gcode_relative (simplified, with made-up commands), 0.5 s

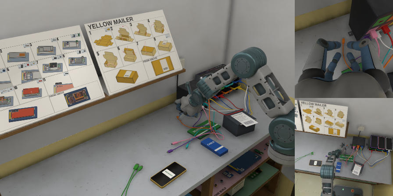R 127 -643 83, -28 -63 -72, -44 75 -49, 33, tips 0 -26 158, 26 0 157, 0 26 157, -26 0 157. Base. Camera 1111 220 854, -57 -67 -47, -76 65 -1

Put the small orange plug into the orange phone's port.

G91 G1 X0.3 Y-5.4 Z-12.6
